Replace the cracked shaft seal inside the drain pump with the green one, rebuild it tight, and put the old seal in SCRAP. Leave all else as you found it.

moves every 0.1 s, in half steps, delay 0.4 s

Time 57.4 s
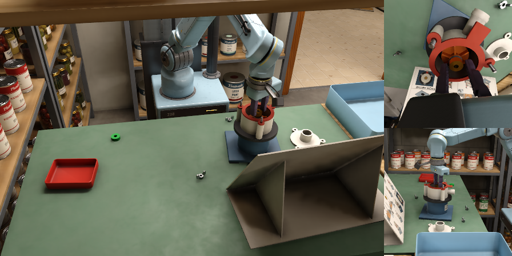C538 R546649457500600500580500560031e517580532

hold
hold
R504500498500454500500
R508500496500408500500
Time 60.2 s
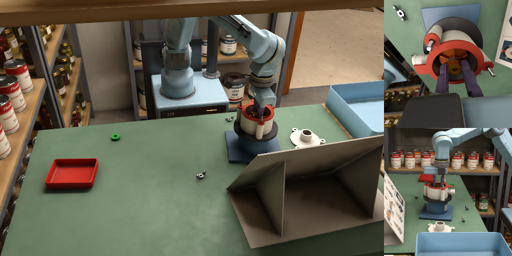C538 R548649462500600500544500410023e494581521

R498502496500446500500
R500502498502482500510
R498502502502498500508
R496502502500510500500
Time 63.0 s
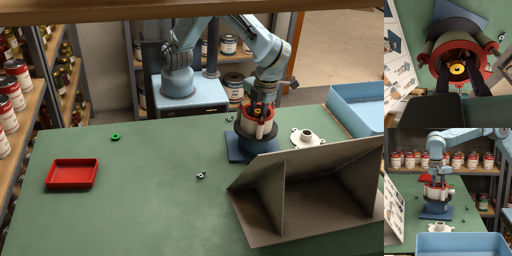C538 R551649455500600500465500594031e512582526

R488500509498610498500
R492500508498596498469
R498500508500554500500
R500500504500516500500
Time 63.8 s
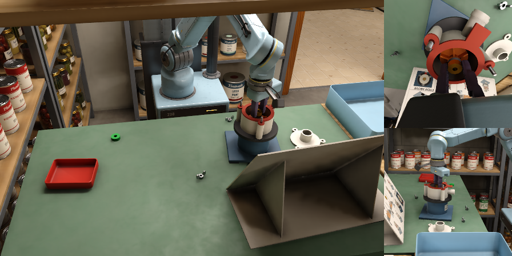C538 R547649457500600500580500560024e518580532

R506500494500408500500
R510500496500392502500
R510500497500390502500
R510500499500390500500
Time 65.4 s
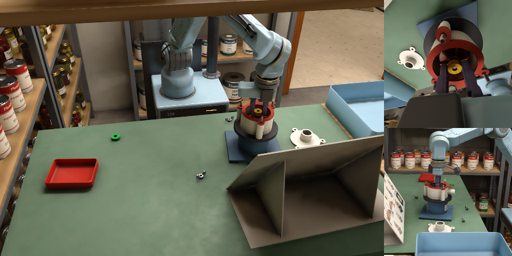C538 R552649460501600500401501487023e505581525

R490502504500396502500
R490502503500396502500
R490502501500396502500
R490502499500396500500
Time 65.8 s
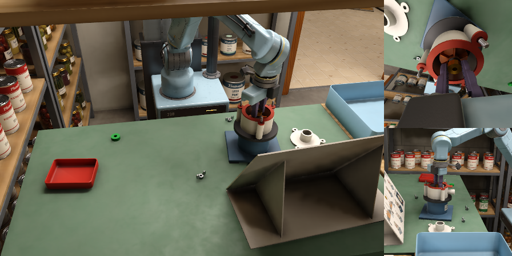C538 R551648462500600500442500419023e500580524

R490502497502396500500
R492502494502400500500
R492502492502400500500
R494502492502400502500
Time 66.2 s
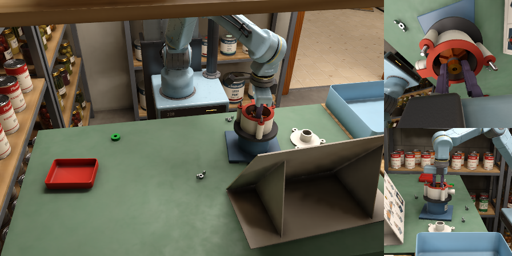C538 R548648462500600500526500404023e495581522

R496502492502410502500e481514481
R498502494502446500500
R500502498502482500510
R498502500500498500508
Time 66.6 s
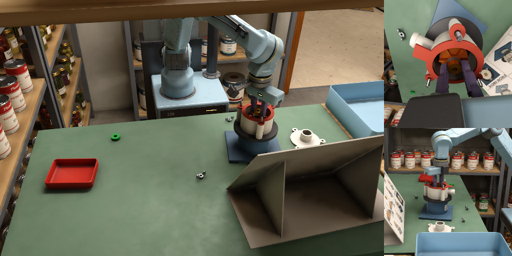C538 R547648461500600500580500440023e491583519

R496502504500510500500
R500500508500548500500
R504500510500584500500
R510500509500598500500
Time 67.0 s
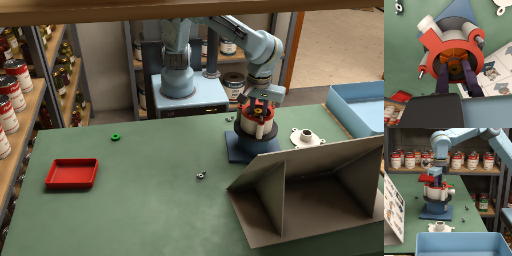C538 R546648460500600500592500462032e489584517

R510500507500600500500
R512500505498602500500
R514500503498602500500
R514498501500604500500
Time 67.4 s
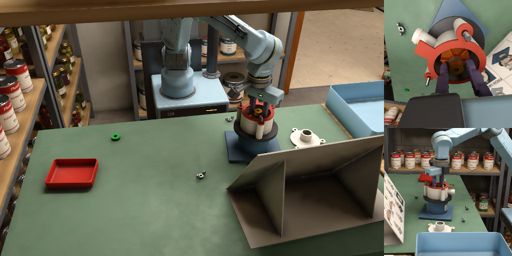C538 R547649462500600500561500421032e492582520

R514498497500604500500
R514500495498606500500e520502505
R512500493498606500500
R507502490500604500500
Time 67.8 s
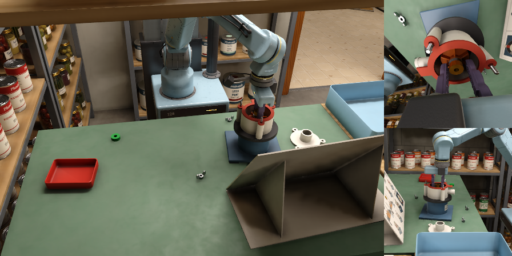C538 R550648463500600500488500401032e497580523

R509500488500606500500
R507500488500608500500
R503500488498608500500
R499500486498610500500
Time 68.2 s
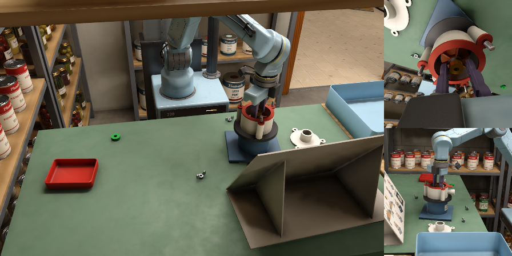C538 R553649461500600500415500448032e502581524

R495500486500610498500
R493500486500610498500
R491498488500610500500
R490500491500608500500
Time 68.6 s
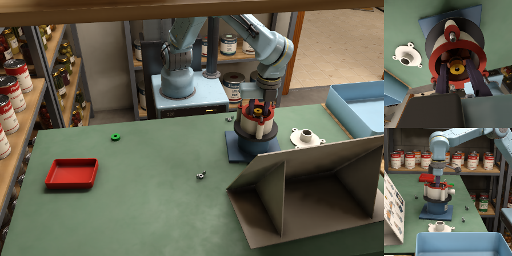C538 R553649458500600500402500517032e508581525

R488500493500608500500
R486500495500610500500
R486500499498610500500e508496510
R484500501498608500500
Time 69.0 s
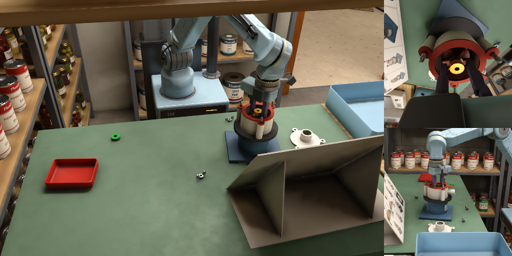C538 R551649456500600500446500584032e512582526

R486498505500608500500
R490500508500610500500
R493500510498596500468
R496500508498554498500
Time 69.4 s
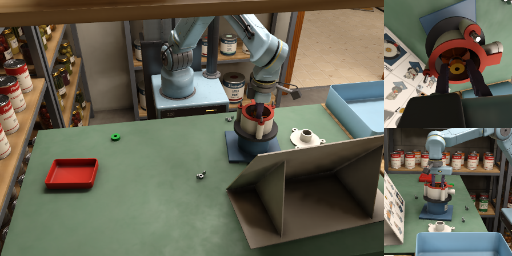C538 R548649455500600500536500593032e514581528

R500500504500516498500
hold
hold
hold
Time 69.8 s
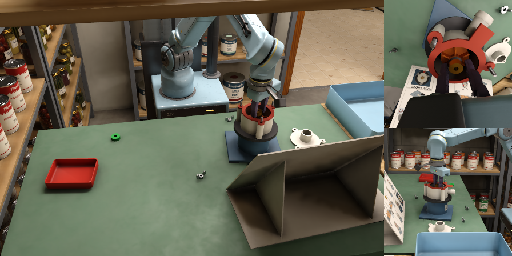C538 R547649457500600500579500561023e518580532

R502500496500452502500
R506500492500406502500
R508500494500392502500
R508500494500390502500
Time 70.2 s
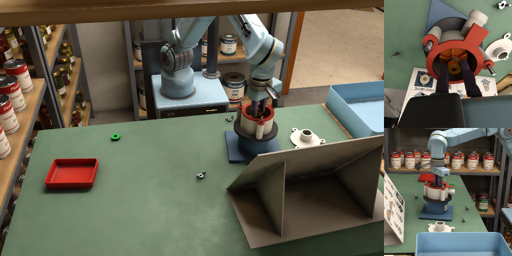C538 R547649457500600500577500564022e518580532

R508500498500390502500
R508500498500390502500
R508500502500390502500
R508500502500390502500
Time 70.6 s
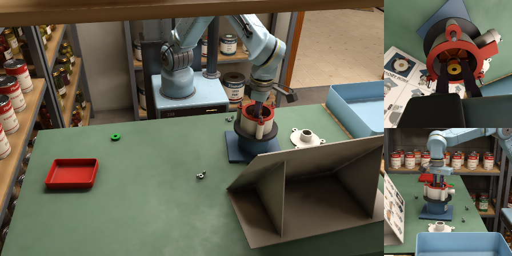C538 R549648456500600500517500599022e514581529

R506500504500390502500e477502487
R504500506500390502500
R502500506500390502500
R500500508500390502500
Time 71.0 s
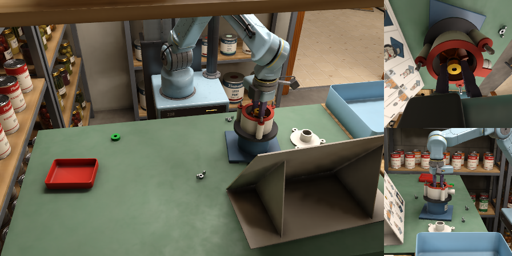C538 R551648457501600500439500579022e511581527

R498500508500390502500
R496502508500390502500
R494502506500390502500
R492502506500394502500
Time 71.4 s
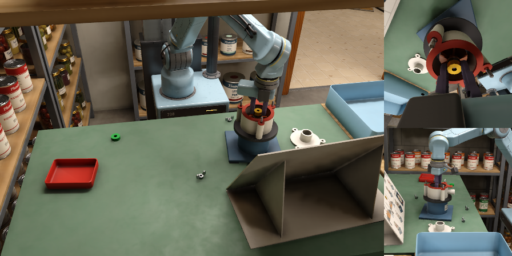C538 R552648459501600500400501508022e506581525

R492502504500396502500
R490502503500394502500
R490502501500394502500e473504487
R490502499500394502500e473506485
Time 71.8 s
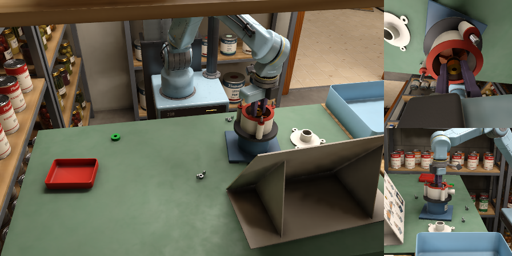C538 R551648461501600500426501432022e502580524

R490502497500396502500e475506487
R490502495500396502500
R492502494500398500500
R492502492500400500500
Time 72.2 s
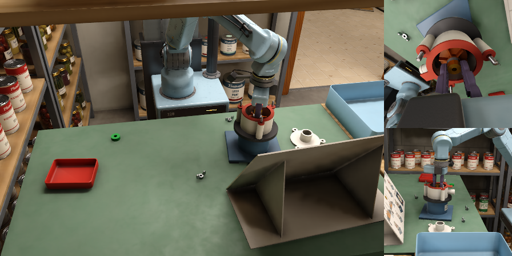C538 R549648462501600500507500400022e496581522

R494502490500400502500
R496502490500412502500
R498502494500446500500
R498502496500482500510
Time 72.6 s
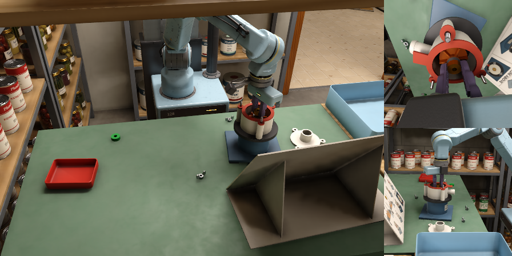C538 R547648461500600500575500433022e492582519

R496502500500498502509
R494502502500510502500
R500500508500548500500
R507500512500584498500
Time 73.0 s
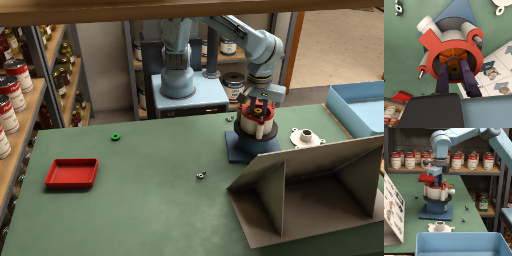C538 R547648460501600500592499462022e490584518

R508500510498598500500e515492513
R510500507498598500500
R512500505500600500500
R514500503500602500500
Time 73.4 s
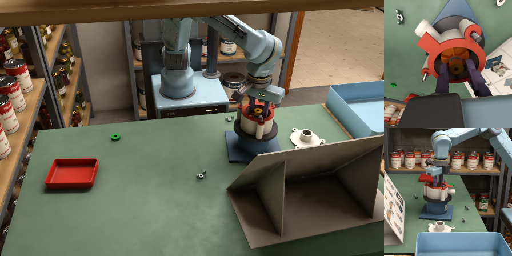C538 R547648461500600500574500433031e491582520

R514500501498604500500
R514498499498606500500
R512498495500604500500
R512500491500604500500
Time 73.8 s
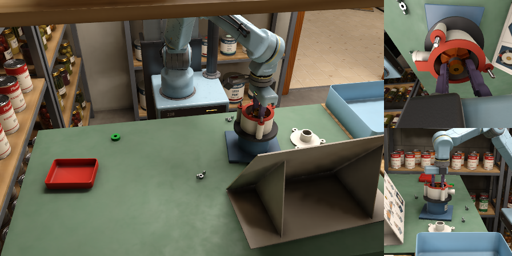C538 R549648463500600500508500400031e495581522

R509502490500604500500
R509500490498606500500
R505500488498608500500
R503500486500610498500e518506499
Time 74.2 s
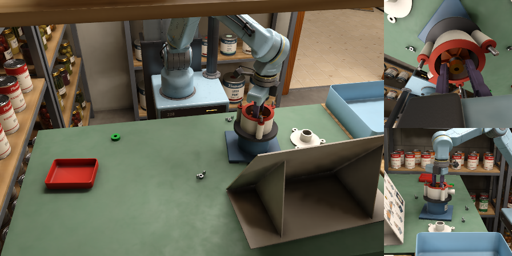C538 R552648462500600500434500425031e501580524

R499500484500610498500e516506497
R495500484500610500500e518504499
R495498488500610500500e518504503
R491500488500610500500e516502505
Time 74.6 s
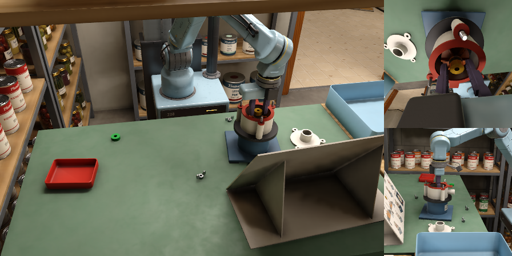C538 R553648459500600500400500496031e507581525

R490500491500608500500
R488500493498608500500
R486500495498610500500
R486498499500610500500
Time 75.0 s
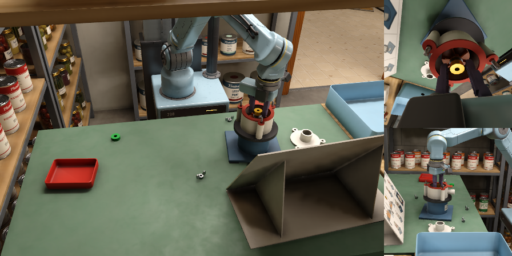C538 R552648456500600500430500572031e510582525

R486500503500610498500
R486500505500610500500
R488500509500610500500
R493500510498594500469
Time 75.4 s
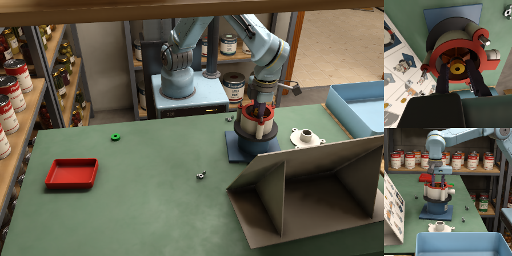C538 R549648455500600500506500600031e514582527

R498500508498554500500
R502500504
hold
hold
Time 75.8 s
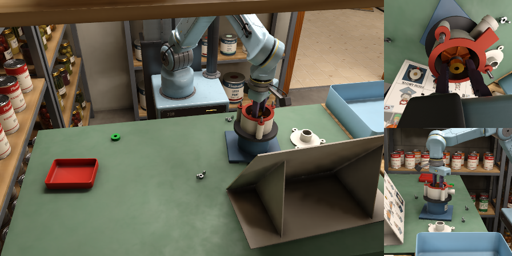C538 R547648457500600500575500566031e518580531

hold
R504502496500454500500
R508502494500408500500
R510502494502392500500
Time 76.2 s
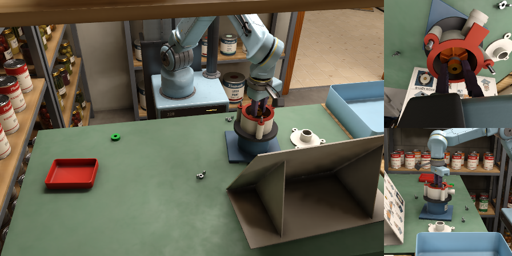C538 R547648457500600500580500560024e518580532

R510502496502388500500e477506479
R512502499500388500500e477504483
R512502501500390500500e481504485
R510502503502392502500
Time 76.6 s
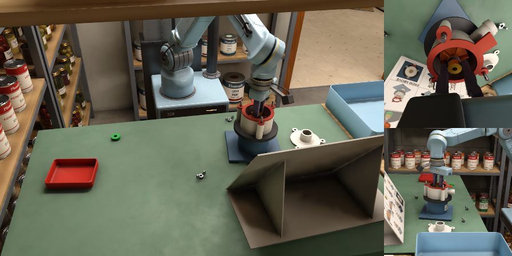C538 R549648456500600500527500596023e516581530

R510502505500390502500
R508502508500390502500
R506502508502392502500
R504502510502390502500
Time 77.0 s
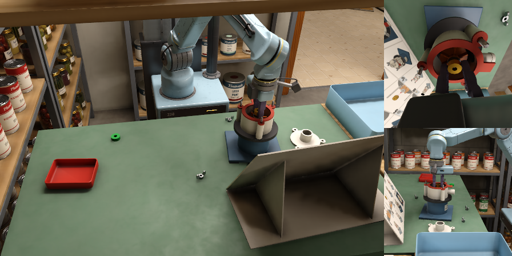C538 R551648456500600500456500590023e511581527

R503502510502390502500
R501502510500390502500
R499502510500390500500
R496502508500392500500
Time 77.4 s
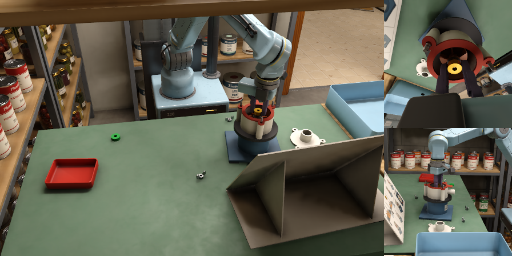C538 R552648458500600500404500528023e508581525

R494502508500392502500e473500489
R492502506500394502500
R492502504500396502500
R490502503500396502500
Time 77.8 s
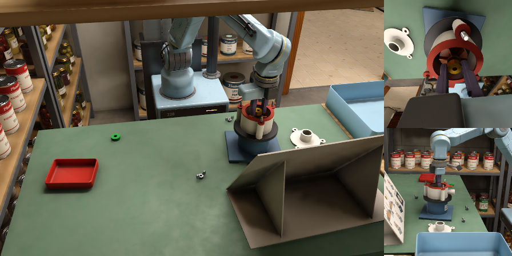C538 R552648461500600500420500440023e503580525

R490502501502396500500
R490502499502396500500
R492502496500396500500
R492502494500398500500
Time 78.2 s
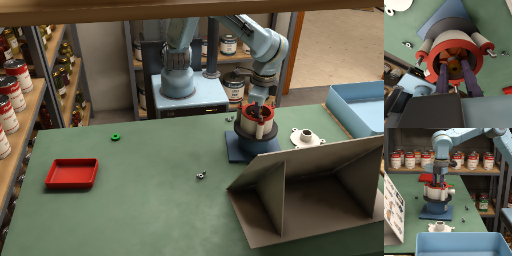C538 R550648462500600500478500403023e498580523

R494502492502400502500
R496502492502400502500e481516479
R496502492500410500500
R500504494500446500500
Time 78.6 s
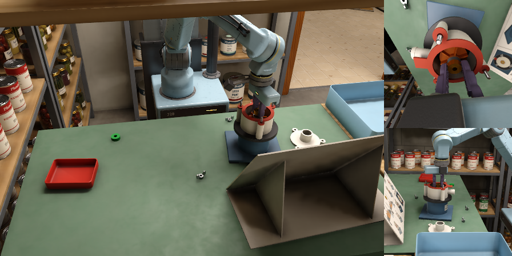C538 R547648461500600500561500420023e493581521

R500504498502484500510
R498504500500498500508
R496504502500510500500
R498504506500548500500
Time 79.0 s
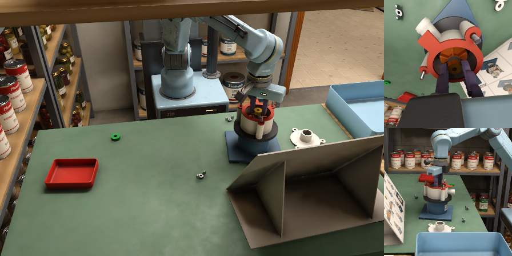C538 R546648460500600500592500460023e489584518

R502502510500584500500
R509498512500598500500
R510500509500600500500
R512500505500600500500
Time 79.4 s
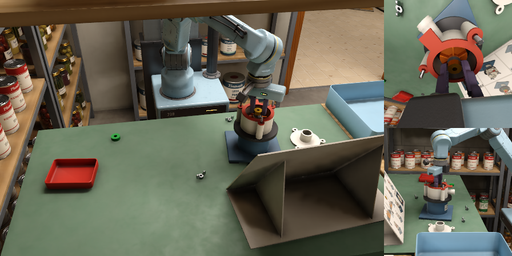C538 R546648461500600500586500448029e490583518

R514500503500604500500
R514498501498604500500e520498507
R514498497498604500500e520500505
R512500493500606500500
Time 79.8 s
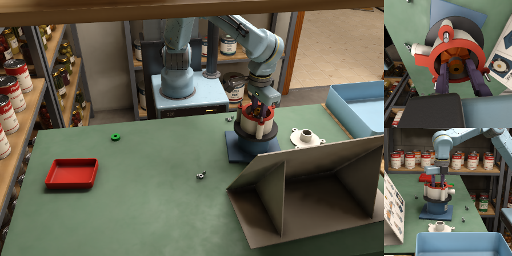C538 R548648463500600500527500404032e494581522

R512500493500604500500
R510500492500604500500
R509500488498606500500
R505502486498608500500
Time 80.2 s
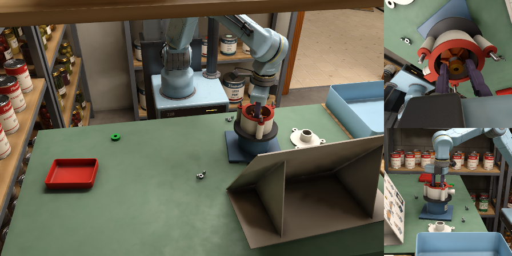C538 R551648462500600500450500413032e499580523

R503500486500610500500
R499500486500610500500
R497500486500610500500
R493498486498608500500
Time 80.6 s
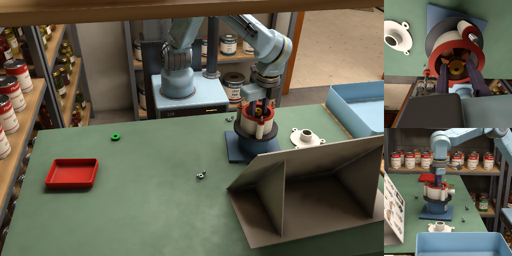C538 R553648460500600500403500476032e505581525

R491500488498608500500
R490500491500608498500
R488500493500610498500e508500504
R486500495500610500500
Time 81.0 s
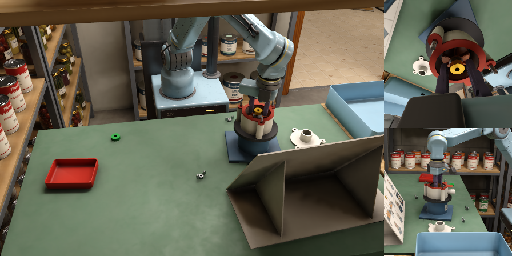C538 R552648456500600500423500564032e510582525

R486500499500608500500
R486500503498610500500
R486498505498608500500
R488500509500610500500
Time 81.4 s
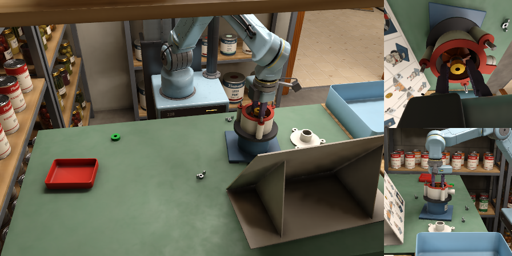C538 R550648455500600500485500599032e513582527

R490500508500596500468
R496500508500554500500
R502500506
hold
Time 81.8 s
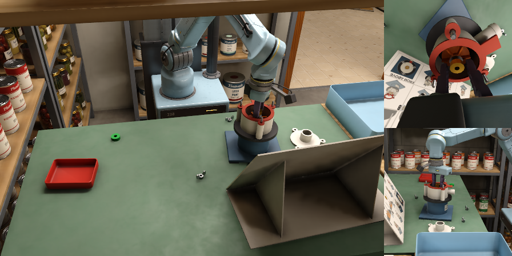C538 R547648456500600500570500571032e517581530

hold
hold
R502500496500454500500
R506500494500408500500
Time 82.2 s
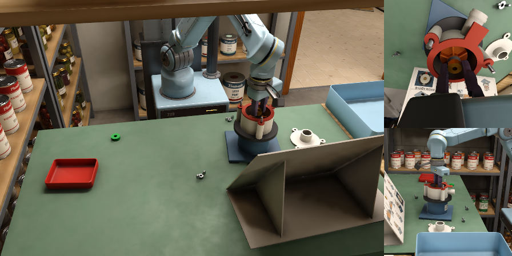C538 R547648457500600500580500560024e518580532

R508500494500390500500
R510500496500390500500
R510502497500388500500e477504483
R510502499500388500500e477502483
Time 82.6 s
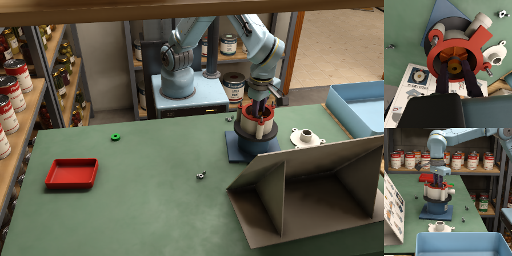C538 R548648457500600500555500584023e516581530

R510502501500388500500
R508502504500388500500
R506502506500390502500
R504502508500388502500
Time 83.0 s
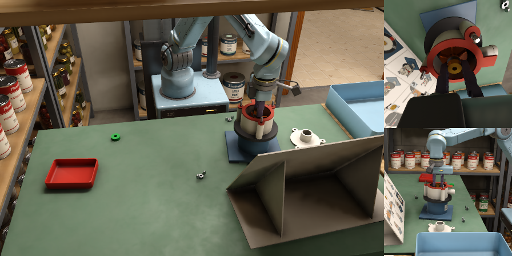C538 R550648456500600500475500597023e512581527

R502502508500390502500
R500502508502390502500
R498502508502390502500
R496502508500392502500
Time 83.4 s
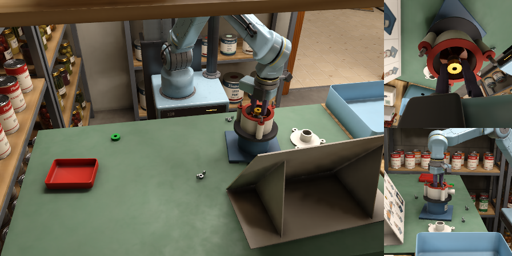C538 R552648458500600500411501545023e508581526

R494502506500394500500
R492502506500394500500e472502491
R492502504500394502500e471502489
R490502503500394502500
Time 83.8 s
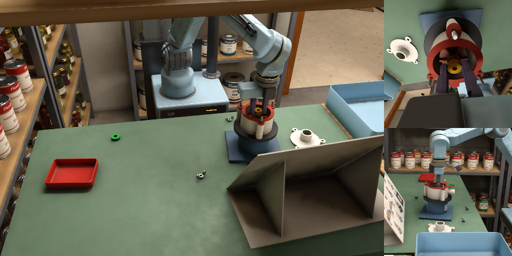C538 R552648460500600500406500466023e504580525

R490502501500392500500
R490502499500396500500
R490502497500398500500
R490502495500398500500
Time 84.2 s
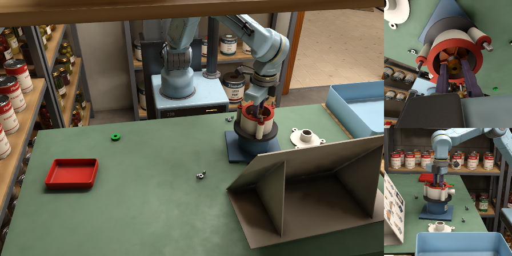C538 R550647462500600500459500409023e498580523

R492502494500400500500
R494502492500400500500
R494500492500398500500
R495498490502398502500e481516481
